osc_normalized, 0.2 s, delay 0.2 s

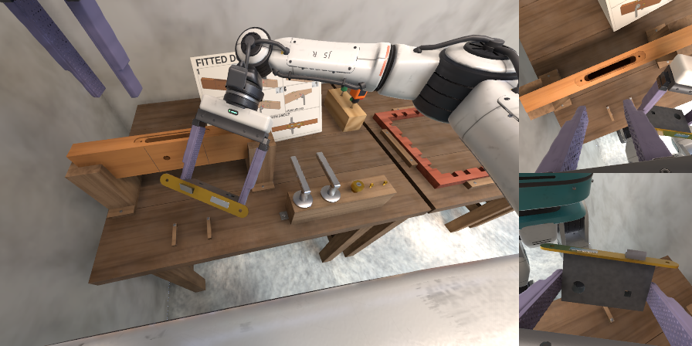R 359 43 192, -58 44 -69, 52 85 10, 112. L 463 161 358, 9 -4 -99, -21 -98 2, 50. Base. Head -10 53. Camera 143 -12 519, 59 -10 -80, -17 -99 0

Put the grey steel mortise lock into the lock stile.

[0.015, -0.056, 0.087, 0.062, 0.168, -0.098, -0.59, -0.156, -0.158, -0.057, -0.027, -0.075, -0.206, 0.22, 0.000, 0.000, 0.000, 0.000, 0.000]
